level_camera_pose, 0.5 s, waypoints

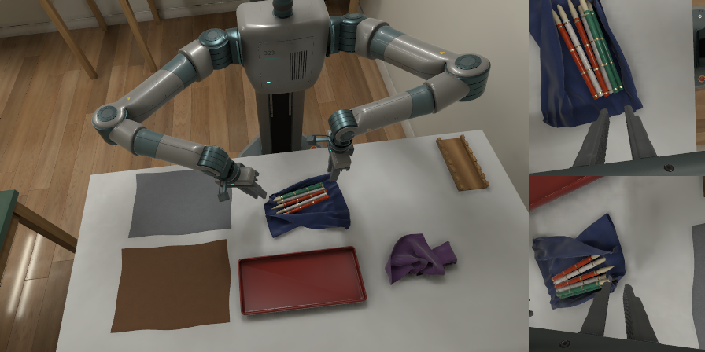R -73 996 517, 43 90 5, -88 41 23, 22. L 178 982 582, 0 100 0, -11 0 99, 26. Base. Camera 1934, -5 86 51, 100 6 0
R482749379543590505412541523022 L544746396500600500489500599026 B500500500

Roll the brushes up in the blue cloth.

R487757379557582506420557483022
